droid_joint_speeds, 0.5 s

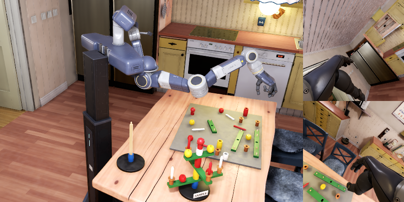R joints 63 98 -59 43 57 -82 30, 554 -635 352, 7 5 -100, 61 -80 0, 40, tips 15 19 124, 24 74 126, 6 75 125, -10 40 66, -21 39 60. L joints -49 66 9 131 -104 -81 -14, 337 300 479, 38 66 -64, -32 -55 -77, 96, tips 15 12 123, 21 -106 124, 4 -106 125, -13 -107 122, -28 -104 102. Torso joints 698. Base. Camera -830 -1484 1063, 53 71 -46, 81 -58 4

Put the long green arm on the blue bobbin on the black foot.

[0.05, -0.20, -0.03, 0.14, -0.09, 0.11, 0.07, 0.58, 0.000, 0.000, 0.000, 0.000, 0.000, 0.000, 0.000, 0.000, 0.000, 0.000, 0.000, 0.000, 0.000, 0.000, 0.000, 0.00, 0.00, 0.00, 0.00, 0.00, 0.00, 0.00, 0.00, 0.000, 0.000, 0.000, 0.000, 0.000, 0.000, 0.000, 0.000, 0.000, 0.000, 0.000, 0.000, 0.000, 0.000, 0.000, 0.000, 0.000, 0.000, 0.000]
